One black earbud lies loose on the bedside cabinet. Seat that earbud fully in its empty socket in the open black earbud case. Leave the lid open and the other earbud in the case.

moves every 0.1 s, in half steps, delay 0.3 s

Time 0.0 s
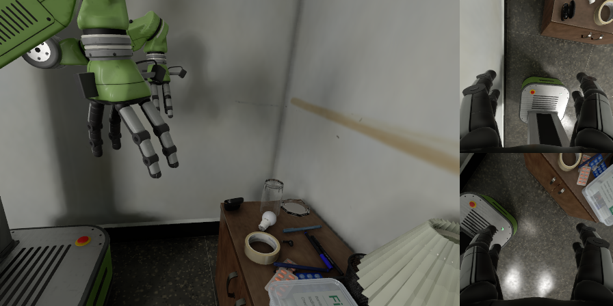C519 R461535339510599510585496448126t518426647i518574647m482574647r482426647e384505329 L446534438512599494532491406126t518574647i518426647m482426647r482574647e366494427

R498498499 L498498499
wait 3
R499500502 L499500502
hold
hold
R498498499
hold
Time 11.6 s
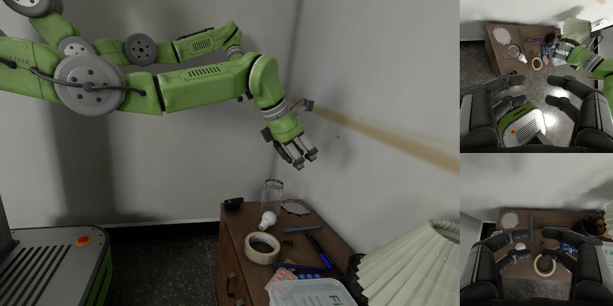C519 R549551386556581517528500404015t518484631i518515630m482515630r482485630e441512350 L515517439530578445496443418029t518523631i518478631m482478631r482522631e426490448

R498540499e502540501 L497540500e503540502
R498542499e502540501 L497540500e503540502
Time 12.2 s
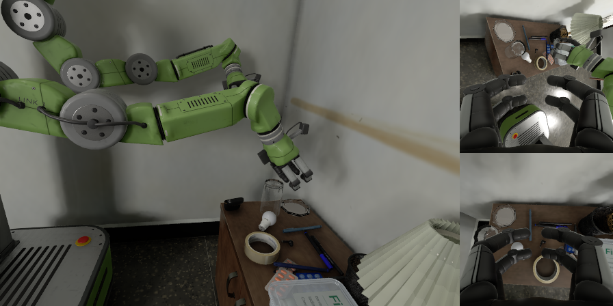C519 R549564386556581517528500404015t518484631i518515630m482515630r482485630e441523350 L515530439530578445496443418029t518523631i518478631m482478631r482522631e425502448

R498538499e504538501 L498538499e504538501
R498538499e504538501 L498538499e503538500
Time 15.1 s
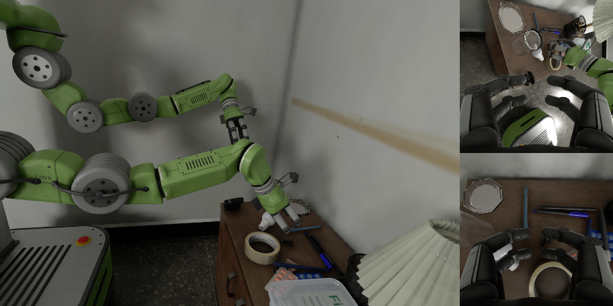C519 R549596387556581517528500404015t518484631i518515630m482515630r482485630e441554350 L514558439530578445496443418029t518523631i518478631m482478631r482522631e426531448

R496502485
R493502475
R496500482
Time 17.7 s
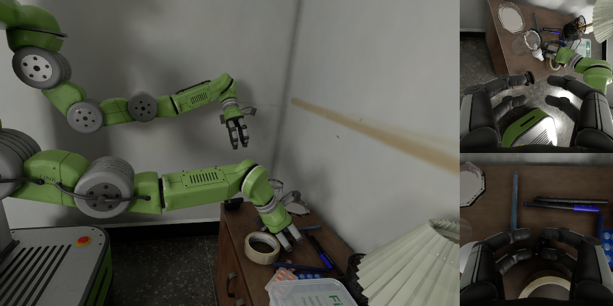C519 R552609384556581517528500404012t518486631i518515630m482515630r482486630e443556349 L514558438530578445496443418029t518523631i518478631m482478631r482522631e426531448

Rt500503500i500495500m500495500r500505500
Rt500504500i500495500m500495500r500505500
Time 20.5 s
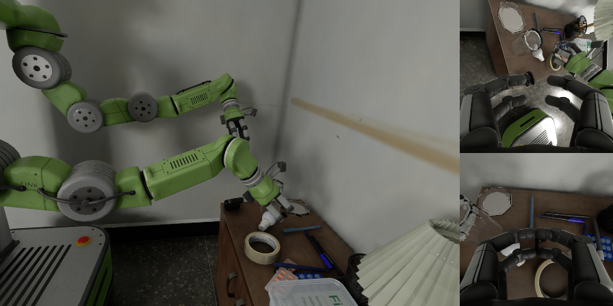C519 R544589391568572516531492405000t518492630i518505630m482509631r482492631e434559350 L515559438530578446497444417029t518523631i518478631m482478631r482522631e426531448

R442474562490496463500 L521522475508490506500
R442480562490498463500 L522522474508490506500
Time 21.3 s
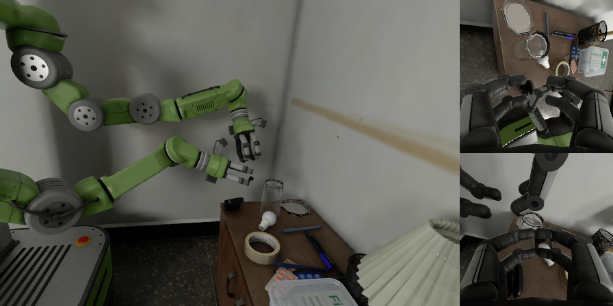C519 R520577418595530513524463410000t518492630i518505630m482508631r482492631e409573355 L523568429529585456511452413029t518522631i518478631m482478631r482522631e431532441

L501500496
hold
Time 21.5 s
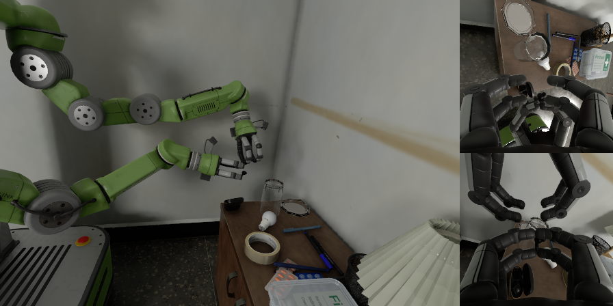C519 R515575423597520512520458412000t518492630i518505630m482508631r482492631e407575356 L524570428529587459513454412029t518522631i518478631m482478631r482522631e432531440

hold
hold
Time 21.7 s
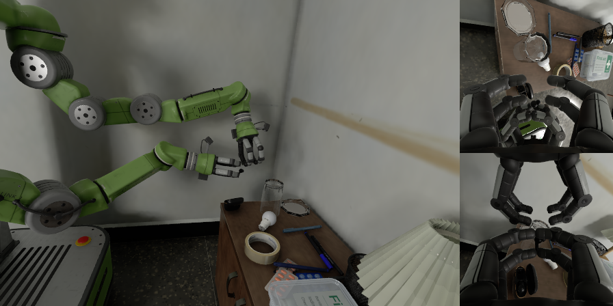C519 R514575425598517512518455412000t518492630i518505630m482508631r482492631e406576357 L525570427528587459514454412029t518522631i518478631m482478631r482522631e433531439

hold
L492508494500500507500
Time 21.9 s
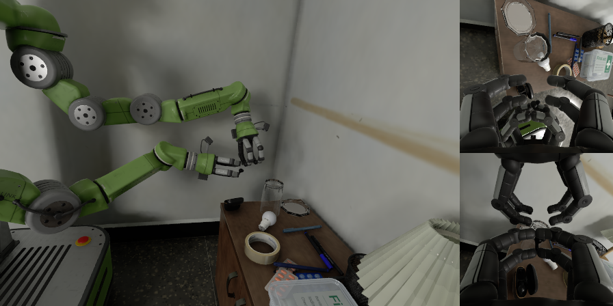C519 R514575425598516512518455412000t518492630i518505630m482508631r482492631e406576357 L525570427528587460514454412029t518522631i518478631m482478631r482522631e433531439

L485518489499502514500
L482520487499502514500
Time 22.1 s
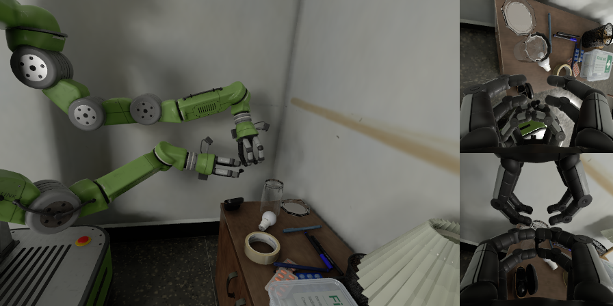C519 R514575425598517512518455412000t518492630i518505630m482508631r482492631e406576357 L525570427528587460514454412029t518522631i518478631m482478631r482522631e433531439

L482518487500502510500
L485514489
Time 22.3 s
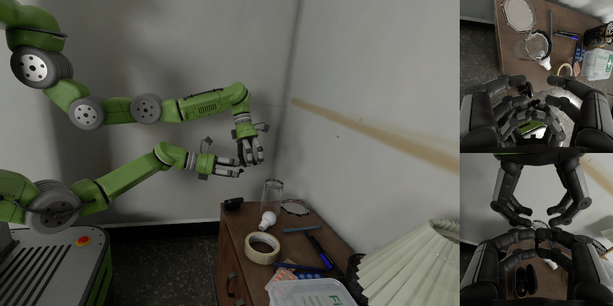C519 R514575425598516512518455412000t518492630i518505630m482509631r482492631e406576357 L524572426525588459516455412029t518522631i518478631m482478631r482522631e433531439

L489508492
L494502495
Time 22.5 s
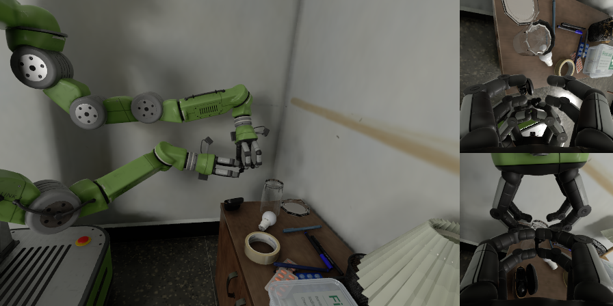C519 R514575425598517512518455412000t518492630i518505630m482509631r482492631e406576357 L522574425521589459517455412029t518522631i518478631m482478631r482522631e434530438

hold
hold
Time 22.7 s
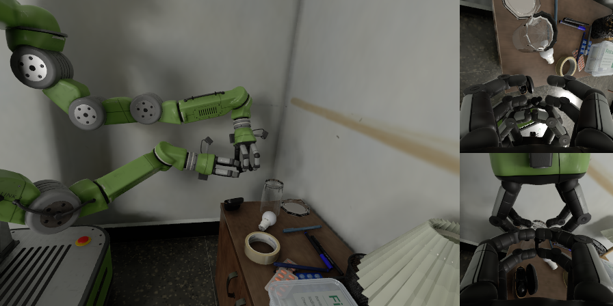C519 R514575425598517512518455412000t518492630i518505630m482509631r482492631e406576357 L521576424519589459518456412029t518522631i518478631m482478631r482522631e433531437

hold
L500498497t500498500i500503500m500503500r500497500
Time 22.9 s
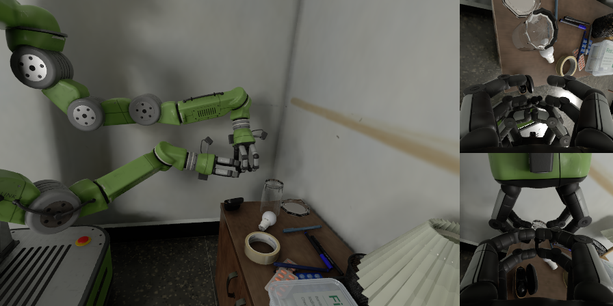C519 R514575425598517512518455412000t518492630i518505630m482509631r482492631e406576357 L520576424519589459518456412029t518522631i518478631m482478631r482522631e433531437

Lt500496500i500506500m500506500r500494500
Lt500496500
Lt500496500i500506500m500506500r500494500
Lt500497500
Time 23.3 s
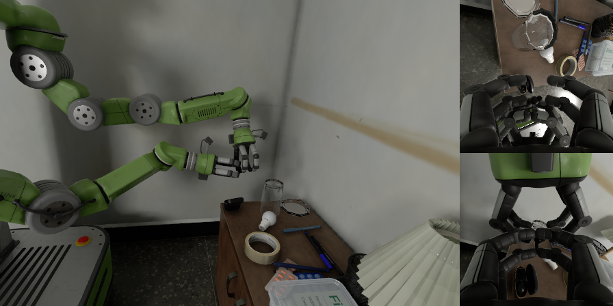C519 R514575425598517512518455412000t518492630i518505630m482509631r482492631e406576357 L520576424519589459517456412028t518522631i518478631m482478631r482522631e433531437

Lt500497500m500501500r500499500
Lt500501499i500501499m500502499r500498499
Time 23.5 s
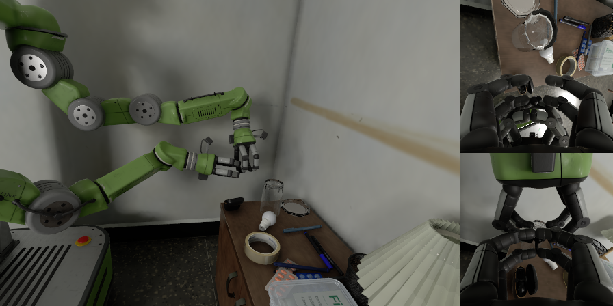C519 R514575425598517512518455412000t518492630i518505630m482509631r482492631e406576357 L520576424519589459517456412021t518519631i518482631m482482631r482518631e433531437

Lt500500498i500504497m500505497r500495497
R498498499502498494500i500499499m500497498r500502498 Lt500498497i500507496m500509495r500491495
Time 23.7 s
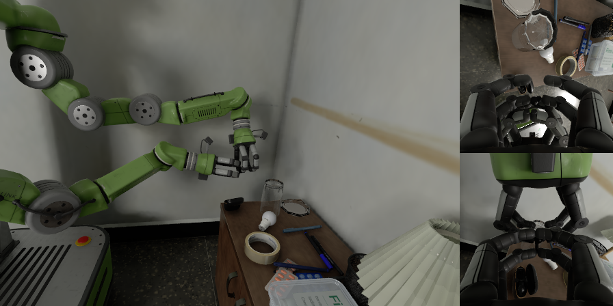C519 R514575425598517512518455412000t518492630i518505630m482509631r482492631e406576357 L520576424519589459517456412016t518517631i518485631m482484631r482516631e433531437

R496498499502494487500t500498500i500503500m500500499r500499499 Lt500496498i500507496m500510495r500490495
R492500497502492487500t500495500i500507500m500504499r500495500 Lt500497499i500505498r500491496
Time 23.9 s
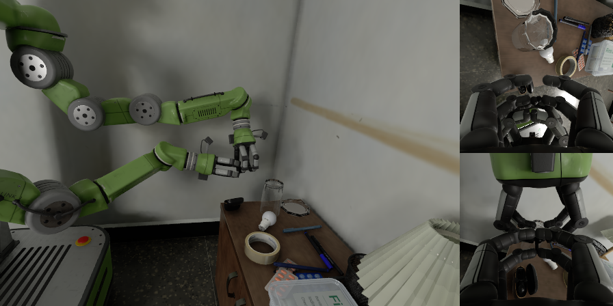C519 R514575425598517512518455412000t518492630i518505630m482509631r482492631e406576357 L520576424519589459517456412014t518516631i518486631m482484632r482516631e433531437

R490498497502496491500t500494501i500508501m500505500r500494501 L498498499
R491496498r500495501 Lt500501503i500493504m500500501r500500501
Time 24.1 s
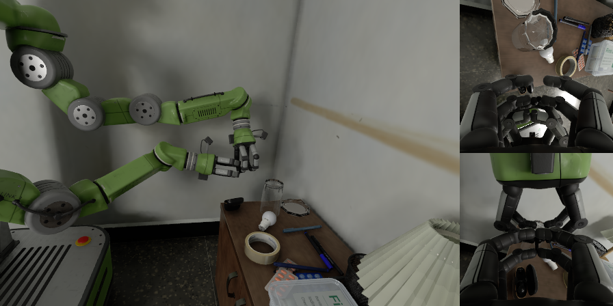C519 R514575425598515512518456412000t518492630i518505630m482509631r482492630e405576357 L520576424519589459517456412011t518516629i518489629m482485630r482515630e433531437

hold
Lr500499500
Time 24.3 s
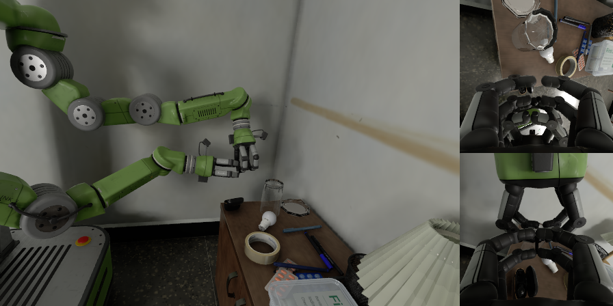C519 R513575425598510515518455412002t518490630i518508630m482509630r482491630e404578355 L520576424519589459517456412005t518514628i518493627m482485630r482515630e433531437

Lm500502500r500498499
Lm500502499
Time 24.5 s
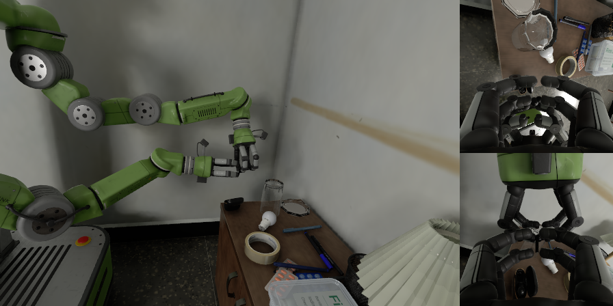C519 R512574425598508516518455412010t518486631i518513631m482513630r482487631e403578355 L520576424519589459517456412005t518514629i518492627m482485630r482515631e433531437

R494498498
R485498497 Lr500497498
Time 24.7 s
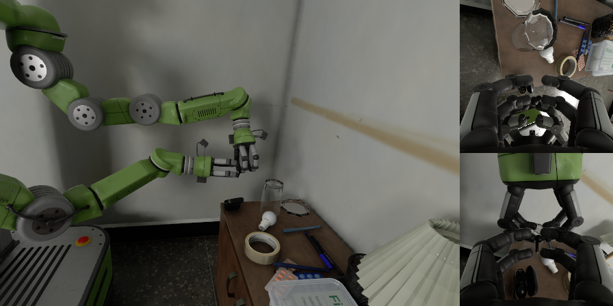C519 R512574425598508516518455412012t518486631i518514631m482513631r482486631e403578355 L520576424519589459517456412012t518515631i518487630m482484631r482516632e433531437

R468496494 Lm500503499
R450494491
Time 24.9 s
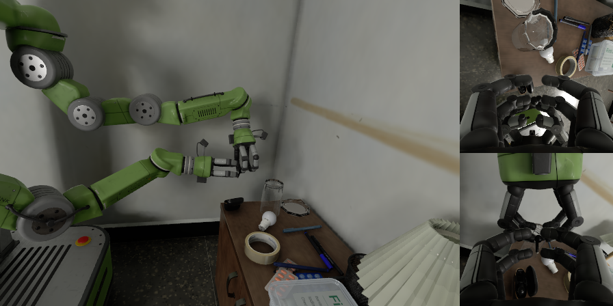C519 R512574425598508515518455412012t518486631i518514631m482514631r482486631e403578355 L520576424519589459517456412013t518515631i518486631m482484632r482516632e433531437

R429492488 L498498499501504498500r500497498
R412490485 L497500498501512496500
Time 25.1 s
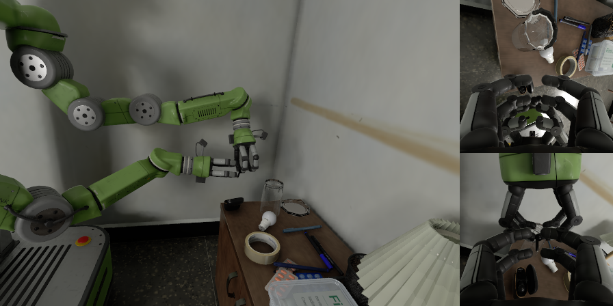C519 R511575425598508516518455412012t518486631i518514631m482514631r482486631e403578354 L520576424519589459517456412013t518515631i518486631m482484631r482516631e433531437

R412490485 L496500495500522490500m500503498
R425492487 L494502495499530487500m500504498r500496498
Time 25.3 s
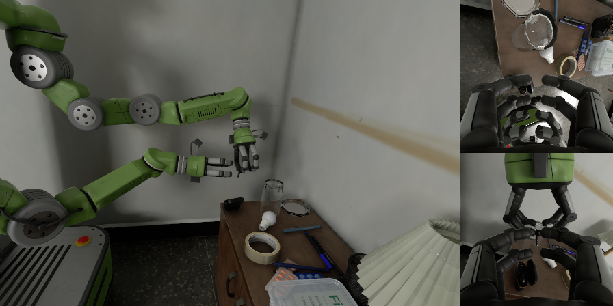C519 R506574424598508516518455412012t518486631i518514631m482514631r482486631e400580352 L520576424519589459517456412013t518515631i518486631m482485631r482515631e433531437

R449496492e487502488 L494502495501532486500e504516505
R475496497e493502492 L494502495499534484500
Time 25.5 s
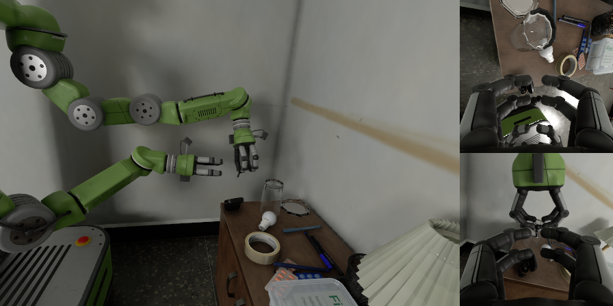C519 R496573422598508516518455412012t518486631i518514631m482514631r482486631e395581347 L520576423519589458513456411013t518515631i518486631m482485631r482515631e433531437

L494502495499534484500
L494502495499534484500
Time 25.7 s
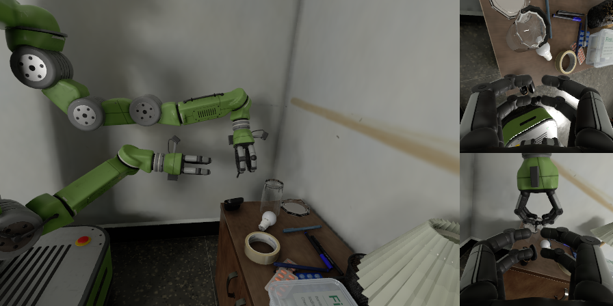C519 R488572421598509516518455412012t518486631i518514631m482514631r482486631e391582344 L520576423518588456501455411013t518515631i518486631m482485631r482515631e433532438

L495502494499532484500
L494502495499532484500r500495498
